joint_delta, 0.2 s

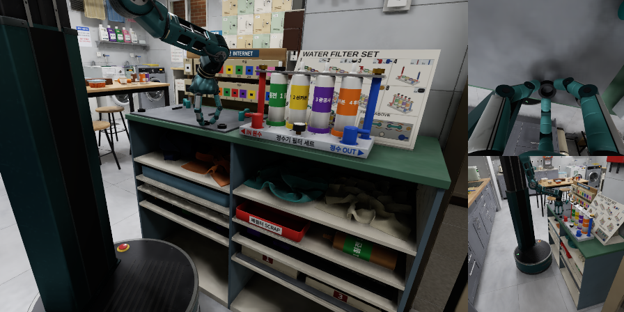R joints -41 5 69 41 -80 77, 260 248 784, 0 0 -100, 70 -72 0, 28, tips 0 -20 153, 21 12 153, -20 12 153. Torso joints 824. Base. Camera 410 -639 983, -5 94 -35, 100 6 2

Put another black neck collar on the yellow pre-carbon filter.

R500499498500501498483t500509495i488493494m512493494 B500500500
